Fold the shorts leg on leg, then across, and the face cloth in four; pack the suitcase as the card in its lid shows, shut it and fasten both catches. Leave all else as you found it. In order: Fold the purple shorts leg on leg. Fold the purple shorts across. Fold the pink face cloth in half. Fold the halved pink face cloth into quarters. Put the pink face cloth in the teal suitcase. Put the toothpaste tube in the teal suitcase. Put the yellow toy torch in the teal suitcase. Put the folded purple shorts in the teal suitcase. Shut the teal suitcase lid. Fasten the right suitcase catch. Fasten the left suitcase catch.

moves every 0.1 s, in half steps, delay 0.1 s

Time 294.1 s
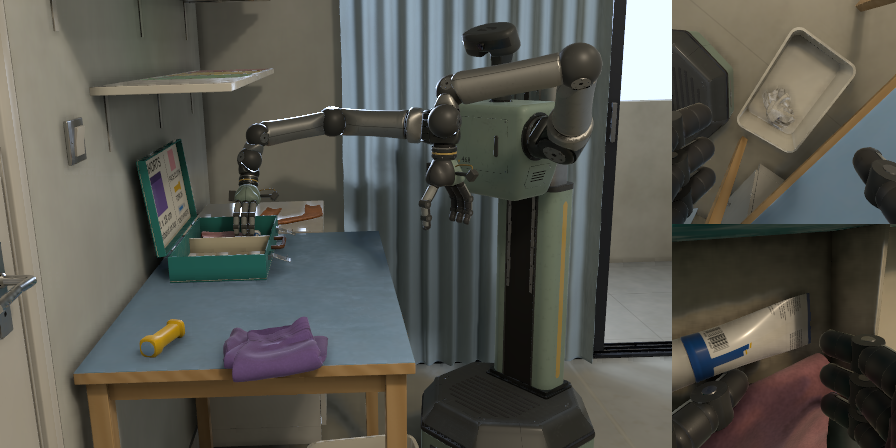C514 R431633764495588453499453412045t500468645i523531647m500531647r477531647e500558835 L563601658500600500419500441089t500554645i523447647m500448647r477447647e636513647

R518498500
R520498501
R520498501
R520498499
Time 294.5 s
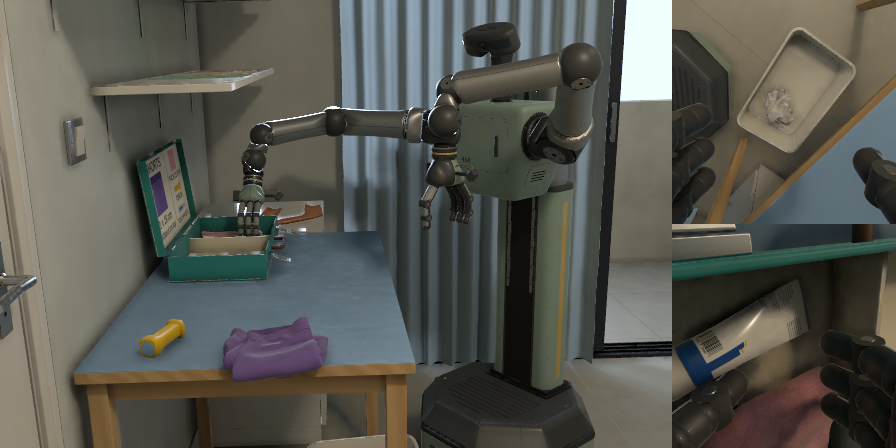C514 R434633765495588453499453412045t500468645i523531647m500531647r477531647e501559839 L563601658500600500419500441089t500554645i523447647m500448647r477447647e636513647

R518498498
R518498500
R518496500
R516496500
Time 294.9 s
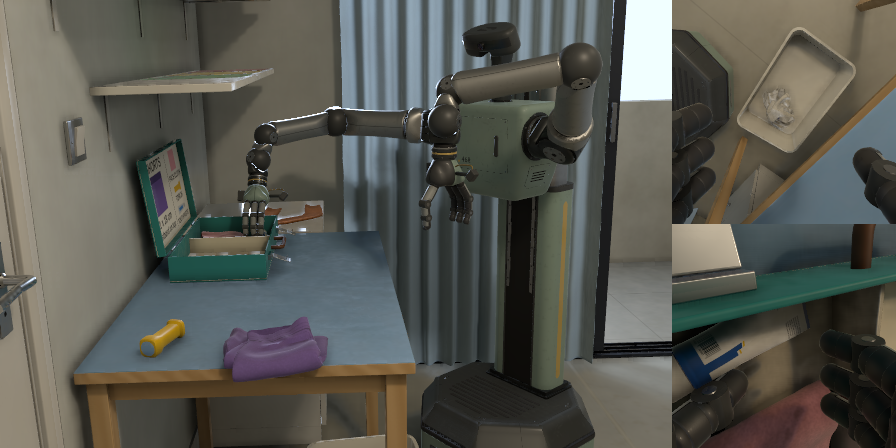C514 R438633764495588453500453412045t500468645i523531647m500531647r477531647e502559843 L563601658500600500419500441089t500554645i523447647m500448647r477447647e636513647

R514498500
R512498500
R508498499
hold
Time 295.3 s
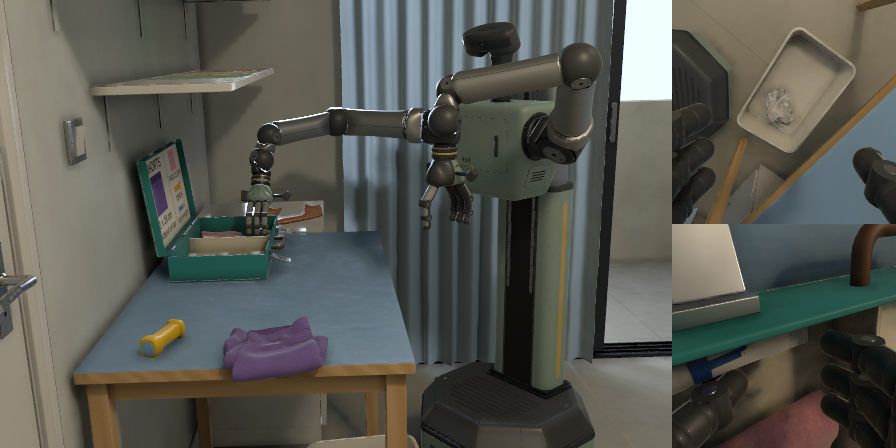C514 R440633765495588453499453412045t500468645i523531647m500531647r477531647e503559844 L563601658500600500419500441089t500554645i523447647m500448647r477447647e636513647

hold
hold
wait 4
R498486498502500502500t500499500
R496474497
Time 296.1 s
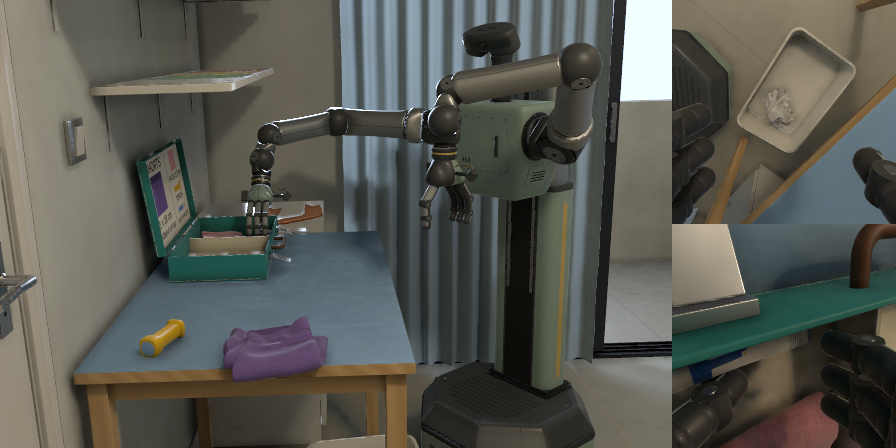C514 R440633764495588453499453412045t500467645i523531647m500531647r477531647e503559844 L563601658500600500419500441089t500554645i523447647m500448647r477447647e636513647

R496466497504502503500
R498462500505502505500
R502460500505502505500
R504458499505502505500
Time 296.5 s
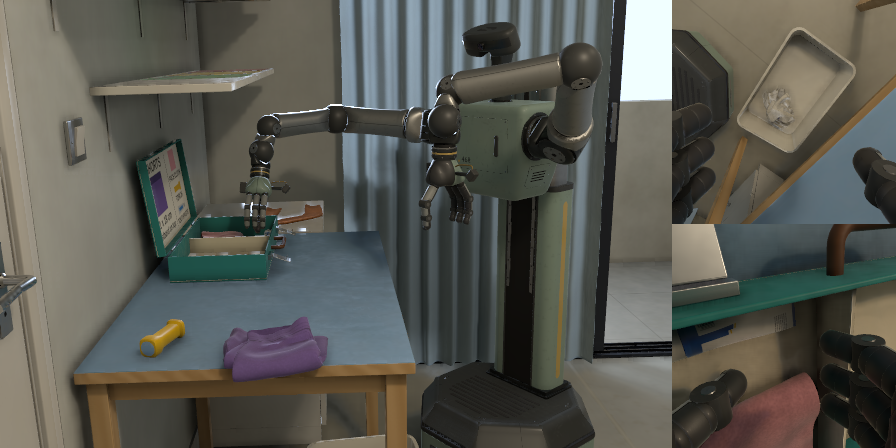C514 R439626764492589456500455410046t500467645i523531647m500531647r477531647e503557843 L563601658500600500419500441089t500554645i523447647m500448647r477447647e636513647

R506460499507502505500
R508462499509502507500
R510466499507502505500
R510472499505502505500
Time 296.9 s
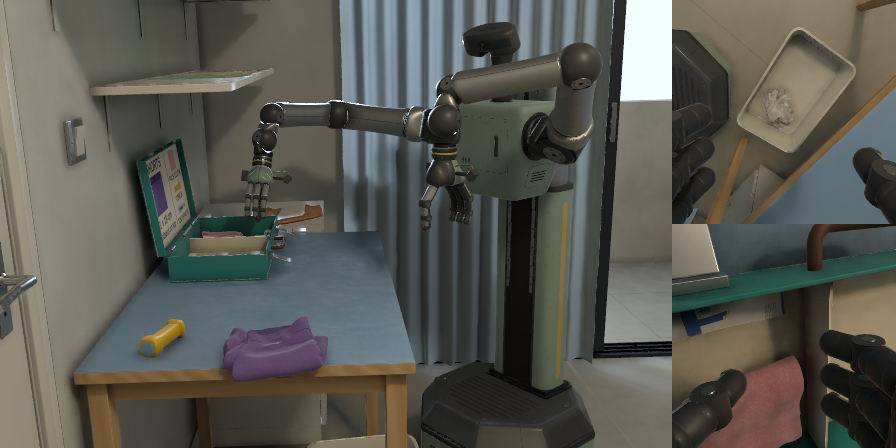C514 R440618764488591461500460408046t500467645i523531647m500531647r477531647e503553843 L563601658500600500419500441089t500554645i523447647m500448647r477447647e636513647

R506484499504502503500
hold
R502498500
hold
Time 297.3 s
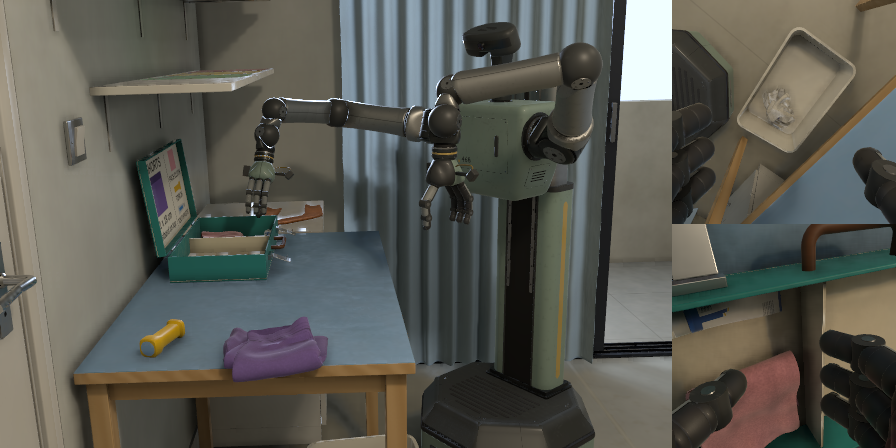C514 R441616764486592463500462407046t500467645i523531647m500531647r477531647e503552843 L563601658500600500419500441089t500554645i523447647m500448647r477447647e636513647

R504496499t500499500i500501500m500501500r500501500
R510492497502508498500
R517488494503516496500i500502500m500502500r500502500
R521486493503522496500t500498500e501488496
R523486493503526496500t500499500e501480494
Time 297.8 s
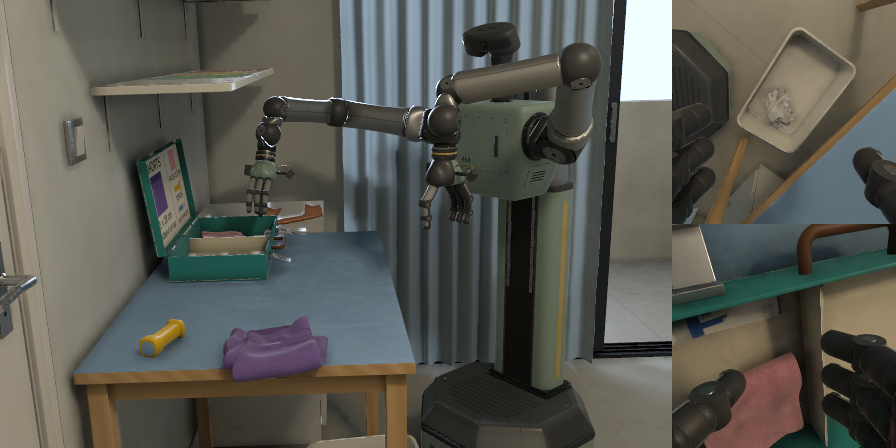C514 R442615763486592464494463407047t500466645i523532647m500532647r477532647e503551842 L563601658500600500419500441089t500554645i523447647m500448647r477447647e636513647

R527484492503528496500t500498500i500502500m500502500r500502500e501480494
R528484490503528494500e501478492
R530484490503530494500t500497500i500503500m500503500r500503500e500474486
R532484488505534495500t500499500i500501500m500501500r500501500e500472484
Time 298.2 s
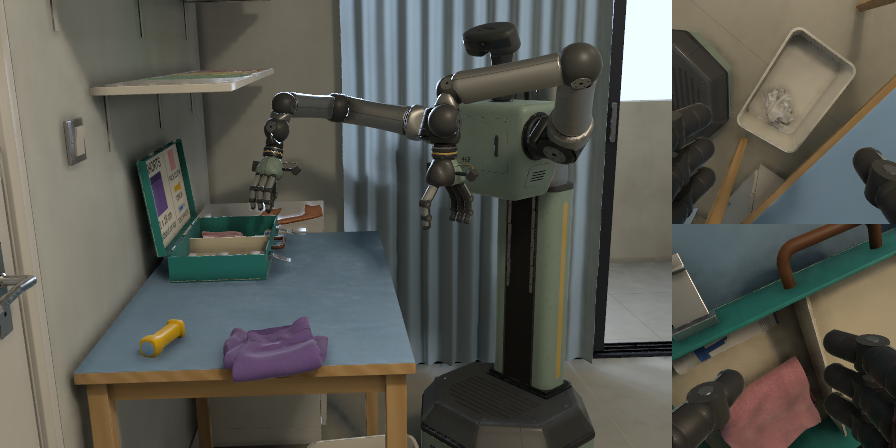C514 R447612762482593469474465410051t500465645i523534647m500533647r477534647e504547842 L563601658500600500419500441089t500554645i523447647m500448647r477447647e636513647

R534486488503534494500t500497500i500503500m500503500r500503500e500472482
R534488488501534494500t500498500i500501500m500501500r500501500e502472484
R534488486501534494500t500496500i500503500m500503500r500503500e501470478
R534488484503536494500t500499500i500501500m500501500r500501500e501466474
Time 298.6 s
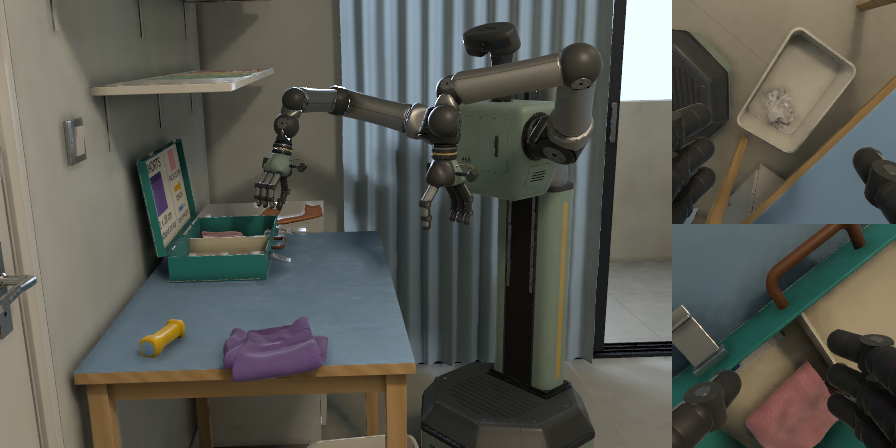C514 R454609759479595477447469421055t500462645i523536647m500536647r477536647e504539839 L564601658500600500419500441089t500554645i523447647m500448647r477447647e636513647

R534490484501536494500t500497500i500503500m500504500r500503500e502468472
R535490482501536496500t500499500i500502500m500502500r500502500e503468474
R534490484501534496500t500496500i500504500m500503500r500504500e504468472
R534490484501532496500t500498500i500501500m500501500r500501500e504470470
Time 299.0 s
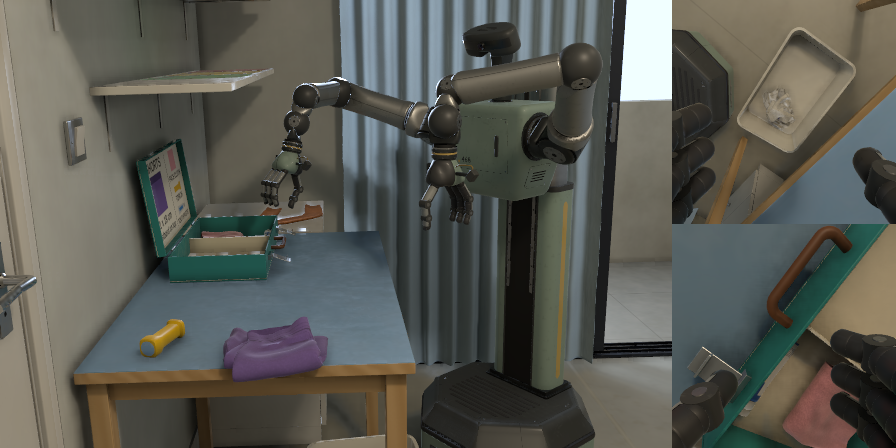C514 R460607756477596483429471435060t500461645i523538647m500538647r477538647e505534836 L564601658500600500419500441089t500554645i523447647m500448647r477447647e636513647

R532492484499532496500t500496500i500503500m500503500r500503500e502476472
R530494484498530498500t500498500i500501500m500502500r500501500e502478472
R526494485498528498500t500497500i500503500m500504500r500503500e502482472
R526496485498526498500t500499500i500502500m500502500r500502500
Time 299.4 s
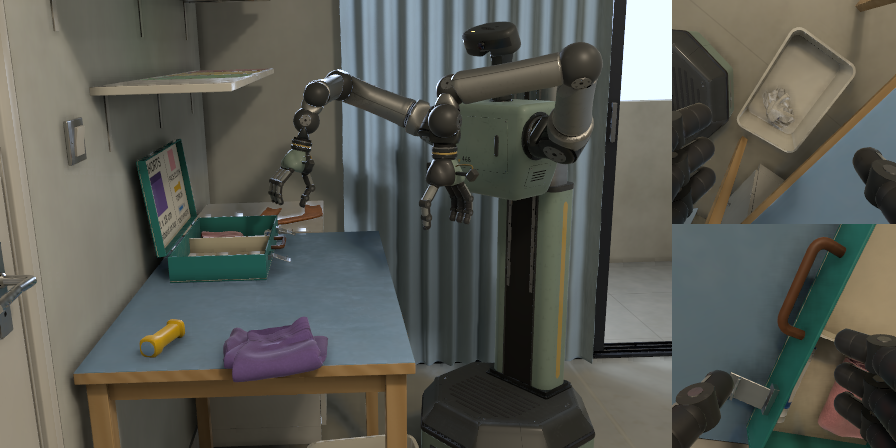C514 R467606752476596488414473457065t500457645i523540647m500541647r477540647e506527829 L563601658500600500419500441089t500554645i523447647m500448647r477447647e636513647

R524496487500522498500t500497500i500504500m500503500r500504500
R521496491500518498500e501488476
R513498494500510498500i500502500r500502500e504486484
R506498499
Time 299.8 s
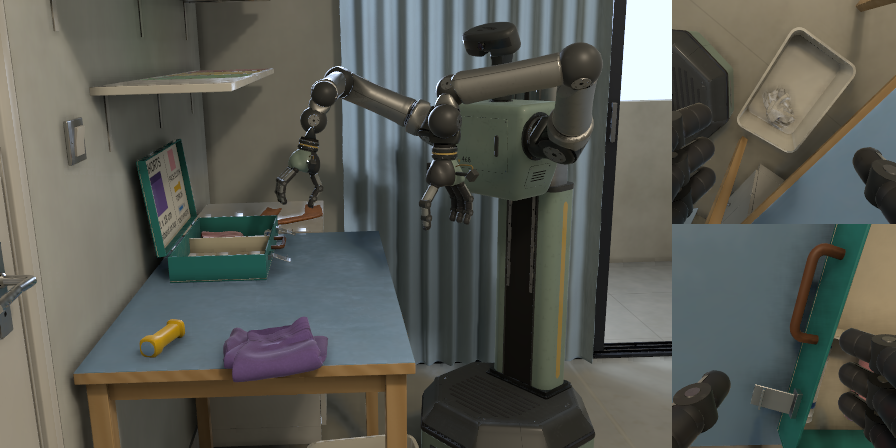C514 R471605749475597491408474470070t500456645i523544647m500543647r477544647e506526826 L564601658500600500419500441089t500554645i523447647m500448647r477447647e636513647

hold
hold
hold
hold
B500503496
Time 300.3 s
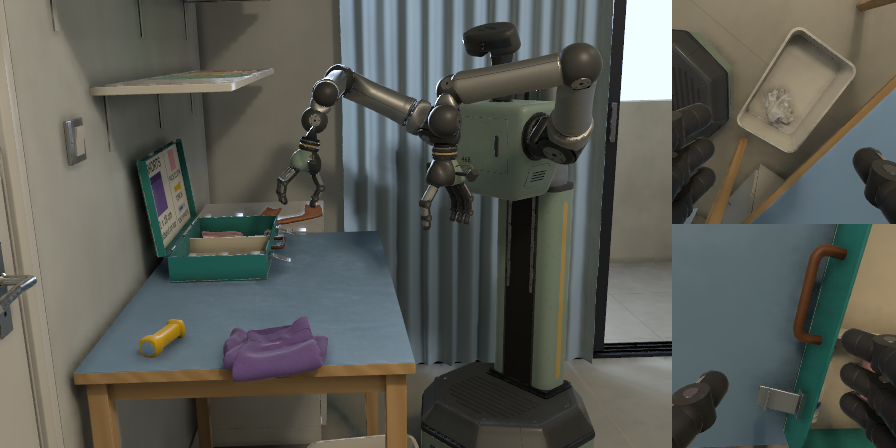C514 R472605749476597492408475471071t500455645i523544647m500544647r477544647e506525825 L564601658500600500419500441089t500554645i523447647m500448647r477447647e636513647

B499510484
B497520467
B497530452
B497538440
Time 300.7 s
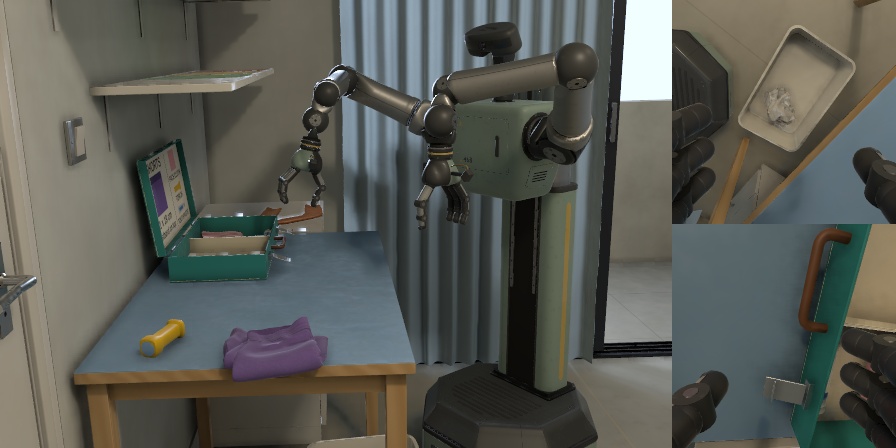C514 R473606754476597493406475476071t500455645i523544647m500544647r477544647e512525828 L560601659500600500417500445089t500554645i523447647m500448647r477447647e633513644

B497542433
B496542433
B496539438
B497533446
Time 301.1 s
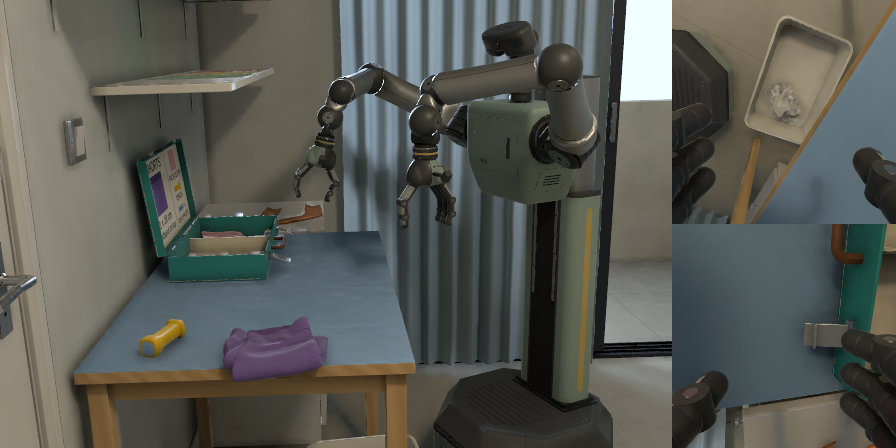C514 R484605770475597498404474494071t500455645i523544647m500544647r477544647e535525836 L551601660499600500408500462089t500554645i523447647m500448647r477447647e619513632

B498525458
B499514476
B500506491
B501505499
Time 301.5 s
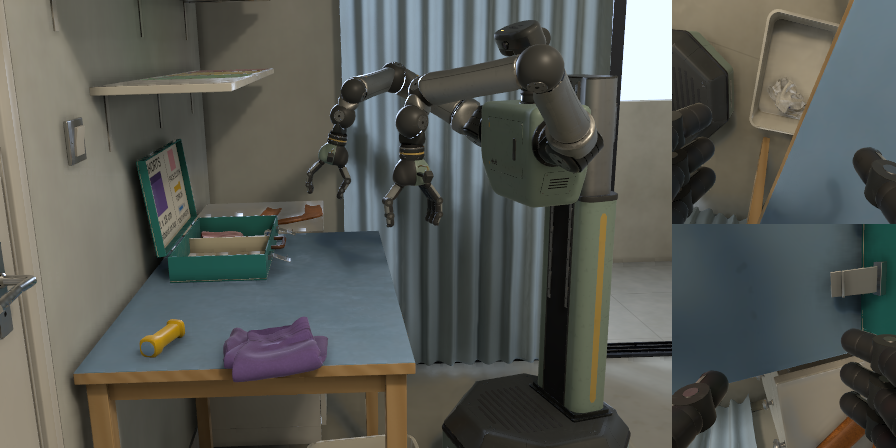C514 R492605781474597501404474506071t500455645i523544647m500544647r477544647e551525840 L545601663500600500404500474089t500554645i523447647m500448647r477447647e608513627

B501511499
B503518497
B504525497
B505532496
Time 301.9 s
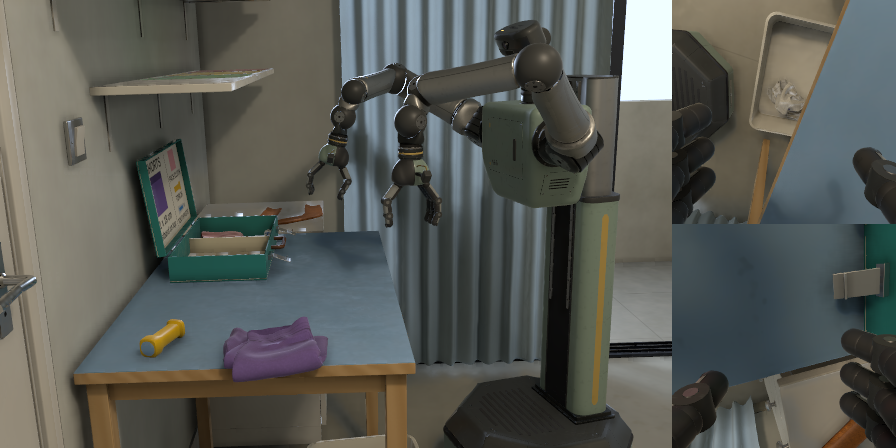C514 R493605777475597501404475507071t500455645i523544647m500544647r477544647e553525833 L544600659499600500403499475089t500554645i523447647m500448647r477447647e608513620

B506538494
B508543493
B508548493
B509553492
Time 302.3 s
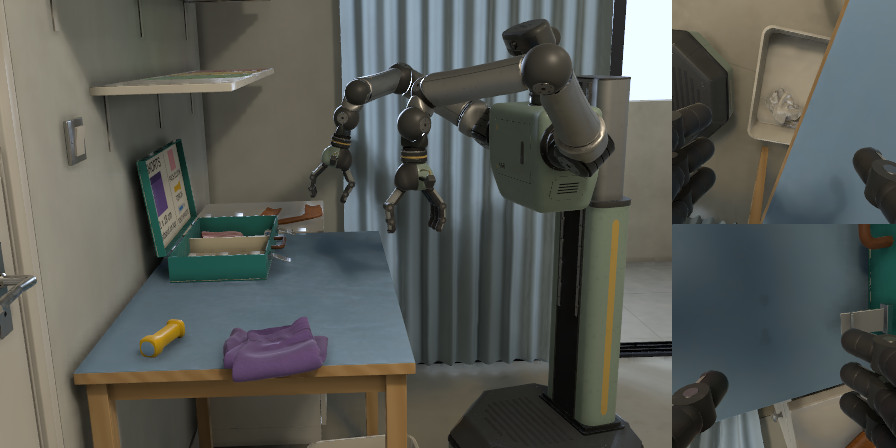C514 R494605765475597501404475508071t500455645i523544647m500544647r477544647e555525822 L545601646500600500403499476089t500554645i523447647m500448647r477447647e608513607

B510557491
B511561491
B511564491
B511567490
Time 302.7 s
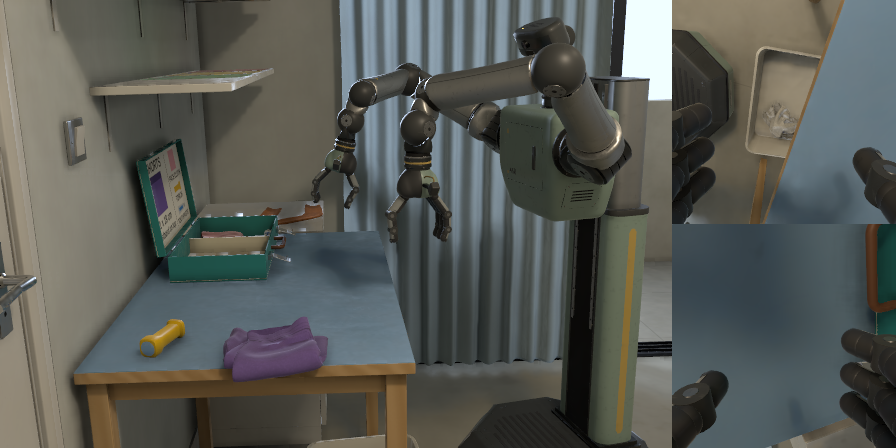C514 R497605744475597502404475511071t500455645i523544647m500544647r477544647e559525799 L544601623500600500402500478089t500554645i523447647m500448647r477447647e606513583

B512570489
B512572489
B513573489
B513572489
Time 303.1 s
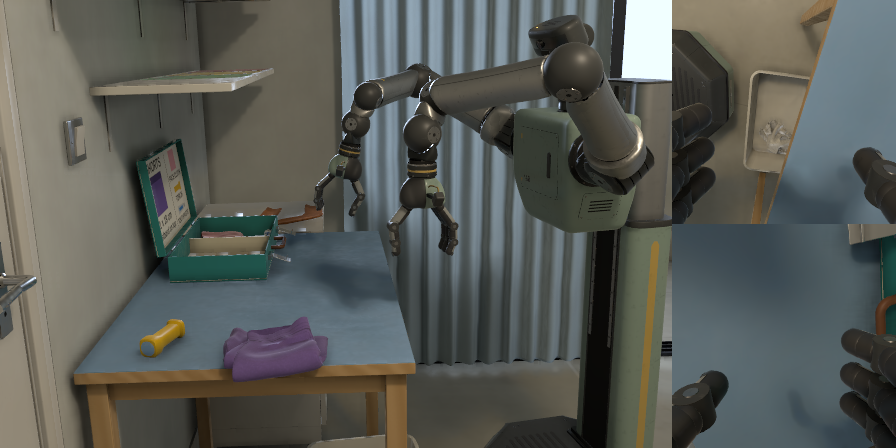C514 R500605719475597503404475514071t500455645i523544647m500544647r477544647e564525772 L543601597500600500402499481089t500554645i523447647m500448647r477447647e604513555

B512572489
B511569489
B512568489
B512566490
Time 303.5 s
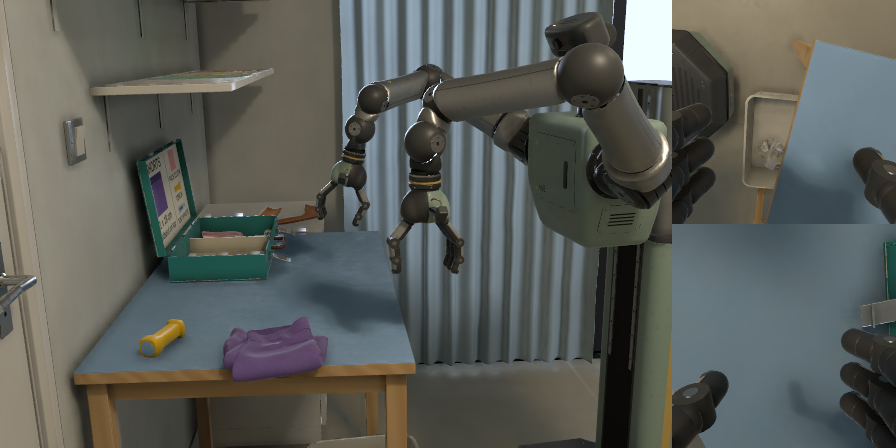C514 R502605689475597504405475517071t500455645i523544647m500544647r477544647e568525737 L541601565500600500401500485089t500554645i523447647m500448647r477447647e599513518

B511563491
B510559491
B509555492
B509550492
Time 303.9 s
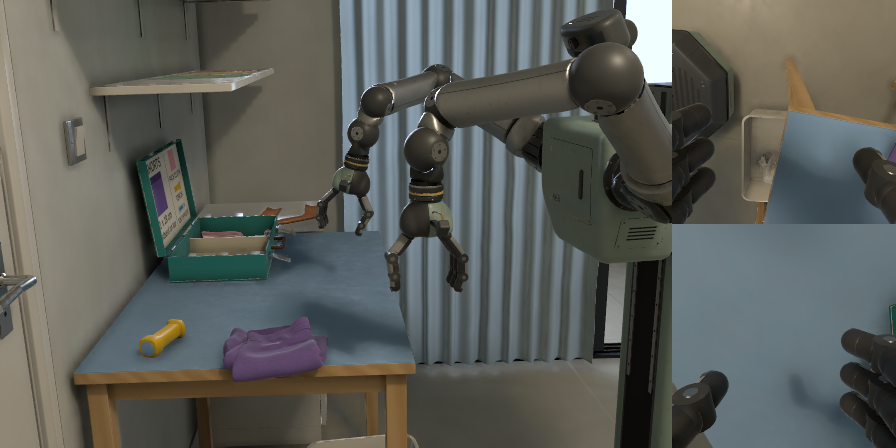C514 R502605668475597505405475520071t500455645i523544647m500544647r477544647e570525718 L538601544500600500401500488089t500554645i523447647m500448647r477447647e596513499

B508546493
B507540494
B506535495
B504528495
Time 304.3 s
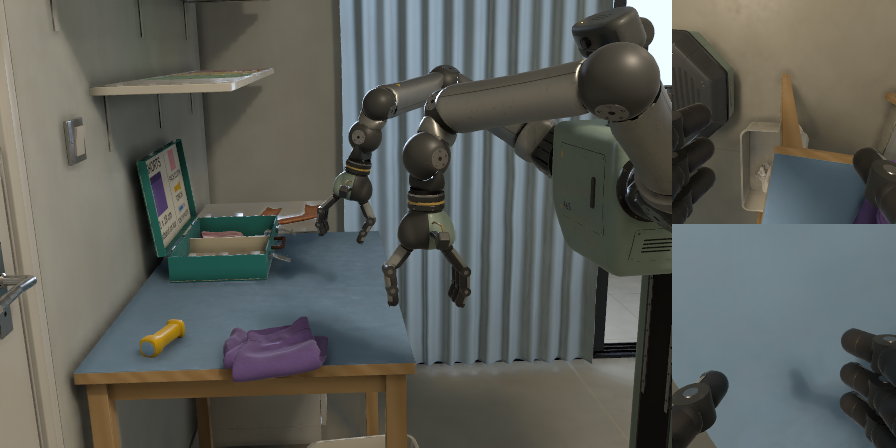C514 R503605651475597505406475522071t500455645i523544647m500544647r477544647e571525699 L535601526500600500401500490089t500554645i523447647m500448647r477447647e593513479

B503522497
B502515498
B502508499
B503503500
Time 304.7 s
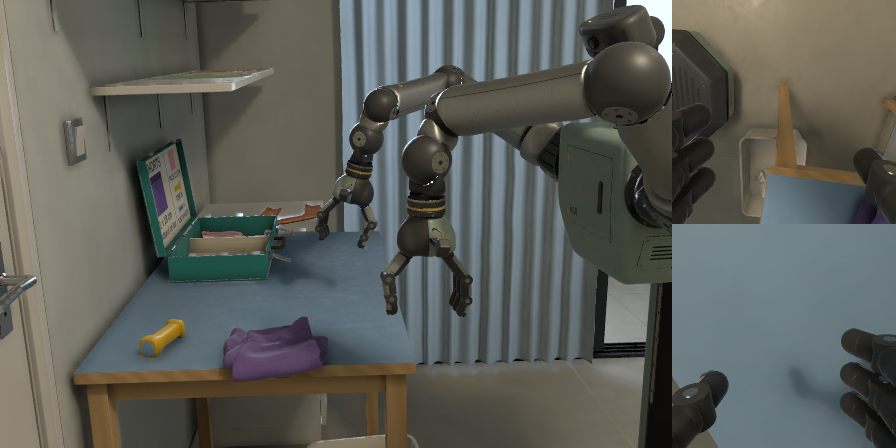C514 R503605642475597506406474523071t500455645i523544647m500544647r477544647e572525690 L534601517499600500400500491089t500554645i523447647m500448647r477447647e591513470

B510504505
B521508511
B532513517
B540516521
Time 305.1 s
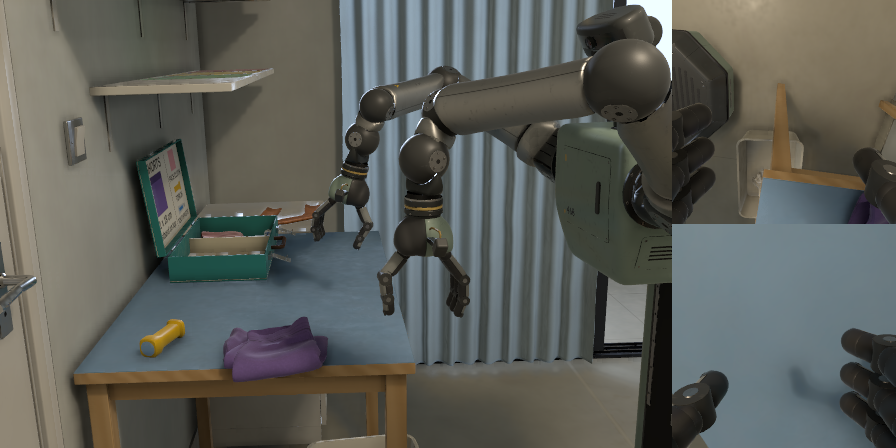C514 R499605639475597504406474521071t500455645i523544647m500544647r477544647e566525686 L532600514499600500401499489089t500554645i523447647m500448647r477447647e588513467

B547519524
B550520526
B550520526
B546519525
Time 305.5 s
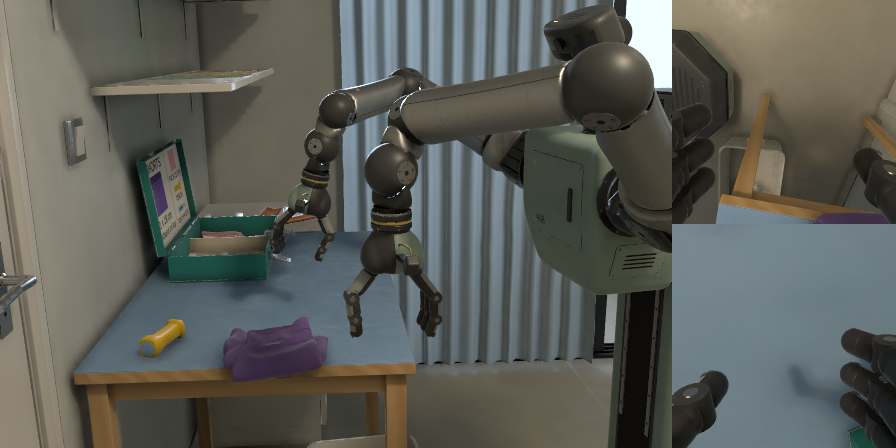C514 R476606617475597503404475515071t500455645i523544647m500544647r477544647e540525670 L517601495500600500402500482089t500554645i523447647m500448647r477447647e578513453

B540517521
B531513516
B520508511
B509503505
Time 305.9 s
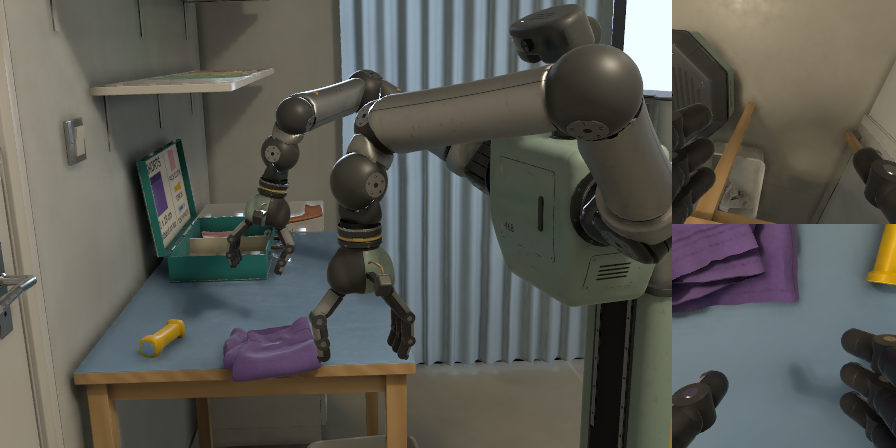C514 R457606596475597502404475509071t500455645i523544647m500544647r477544647e518525654 L506601477500600500403500476089t500554645i523447647m500448647r477447647e570513439

hold
hold
hold
hold
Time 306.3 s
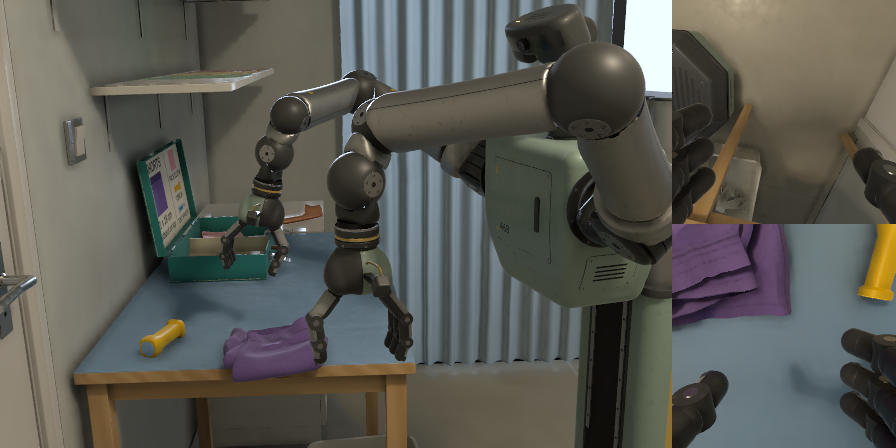C514 R455605594474597501404474508071t500455645i523544647m500544647r477544647e516525652 L506600475499600500403499475089t500554645i523447647m500448647r477447647e569513437

hold
hold
hold
hold
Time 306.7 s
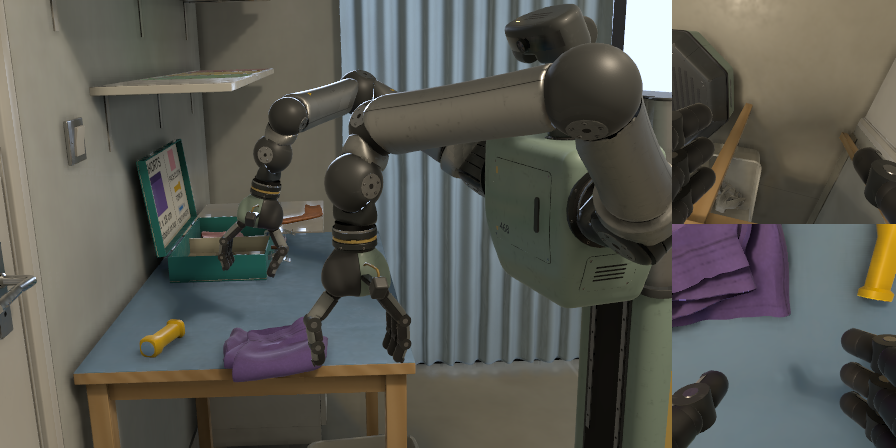C514 R455606594475597502404475508071t500455645i523544647m500544647r477544647e515525651 L505601475500600500403500475089t500554645i523447647m500448647r477447647e569513437

hold
R496500497 L497504506506506503500
R491500495 L490508511512512504500t500501500
R487500492 L488510513514516504500
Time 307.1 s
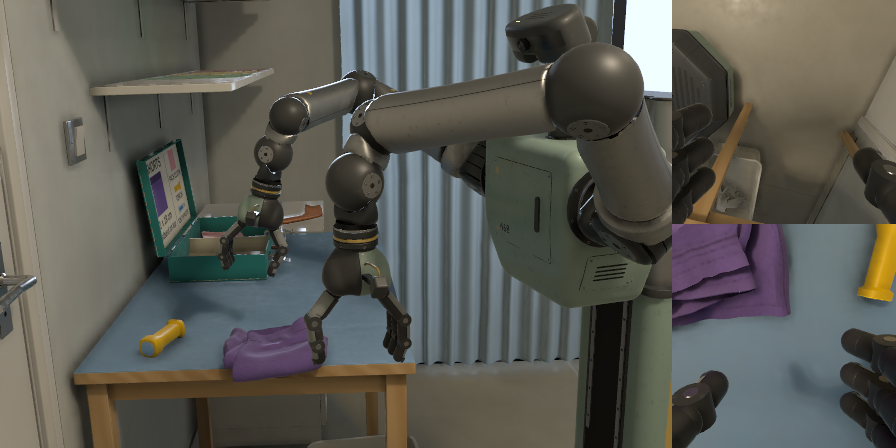C514 R454606594475597501404475508071t500455645i523544647m500544647r477544647e515525651 L505601476499600502403499477089t500554645i523447647m500448647r477447647e569514437

R485498492498502500500 L488512515515518506500
R485500492 L487512518517518508500
R483500492 L487512518517520508500i500499500m500499500r500499500
R483502492 L485514518517520510500
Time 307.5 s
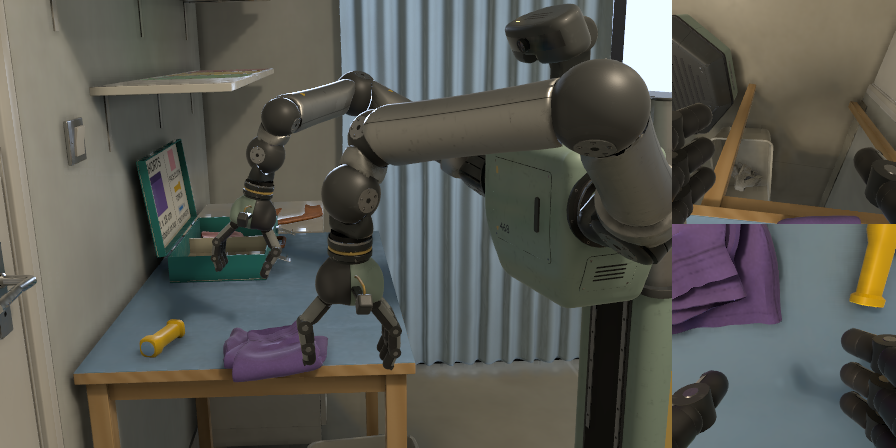C514 R451606592475597501404475509071t500455645i523544647m500544647r477544647e513525649 L502604479496599513401497489090t500555645i523447647m500448647r477447647e570518433

R481502493 L485516520519522511500
R481502491500502500500 L485516522521522511500
R481504491 L483516524520522513500t500501500i500499500m500499500
R479504491498502502500 L483518524520522515500
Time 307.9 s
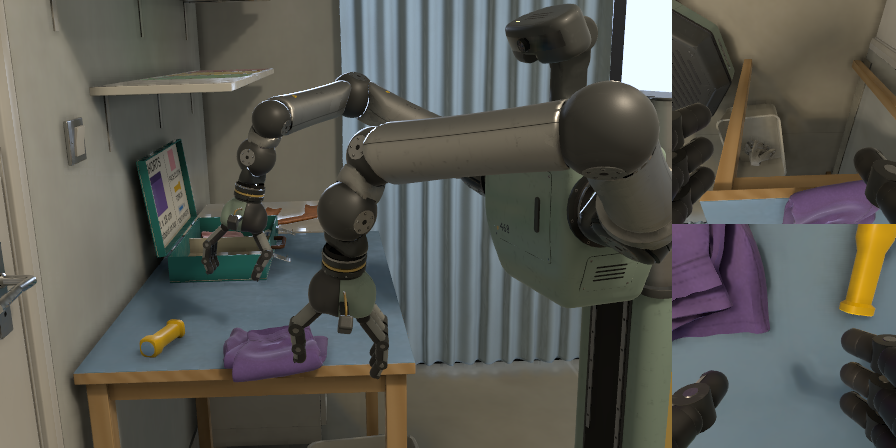C514 R446607590475597501404475510071t500455645i523544647m500544647r477544647e511526644 L498608485492595530401489507090t500555645i523446647m500447647r477447647e570526428

R479504491 L483518524520524515500
R479504491 L483520524520524515500
R479506491500500500500 L480520526522524517500t500501500m500499500r500499500
R477506491500502500500 L480520526522524519500
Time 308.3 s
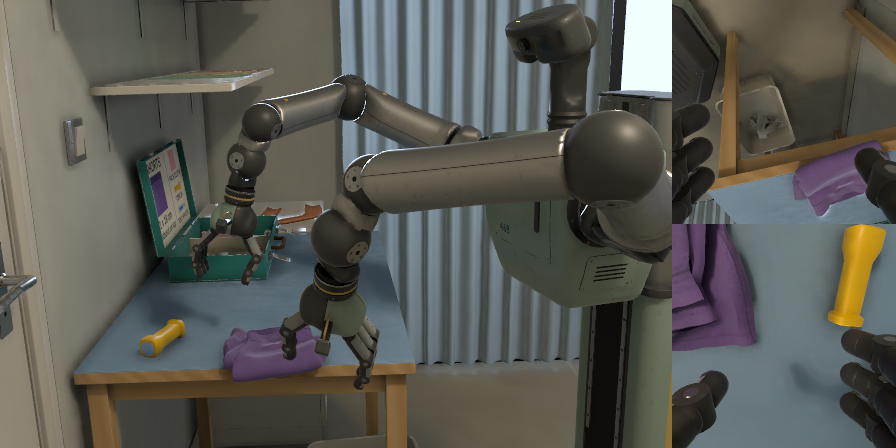C514 R441608589475597500404475510071t500455645i523544647m500544647r477544647e509527642 L494611489489590543404479520091t500555645i523446647m500446647r477447647e570531426

R477506489e488502470 L482520526522522519500
R479506491498502500500e490502472 L482522526522522519500
R479506491 L482522526522522519500t500501500i500499500r500499500
R479508493 L480522528521522521500e484532500
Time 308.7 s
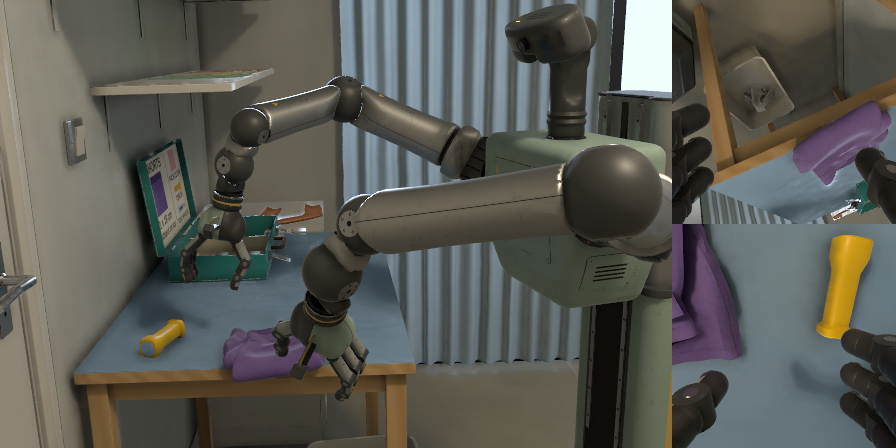C514 R436609586475597500404475512071t500455645i523544647m500544647r477544647e507527636 L489616495487580559413462532092t500556645i523446647m500446647r477446647e569539423

R477508491 L480522528521522523500
R477508491 L482522528521522523500
R479508491500502500500 L482522528521520523500i500499500m500499500r500499500
R481508493 L482522526521518525500
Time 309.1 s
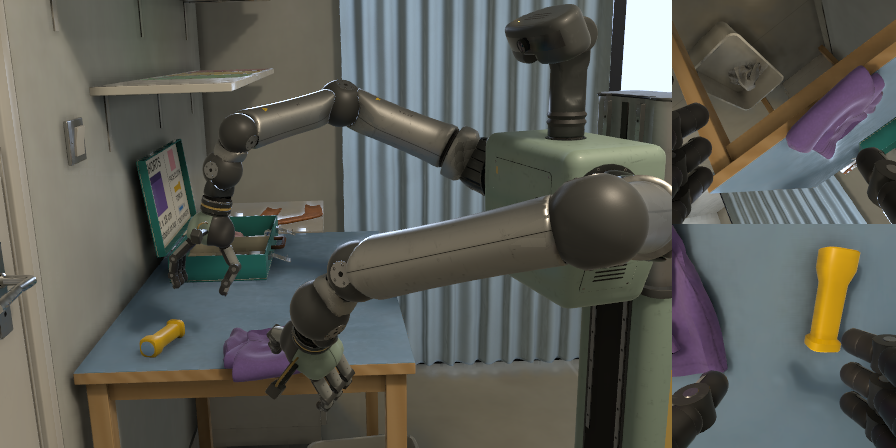C514 R430612584476597500404476512071t500455645i523544647m500544647r477544647e504530630 L484622502487565575428442538093t500557645i523445647m500446647r477445647e565549423

R481510493 L484522526521518525500
R481510491500500500500 L484522526519516525500
R481512491 L484522528519516525500t500501500i500499500m500499500
R481512493 L484520526519514527500
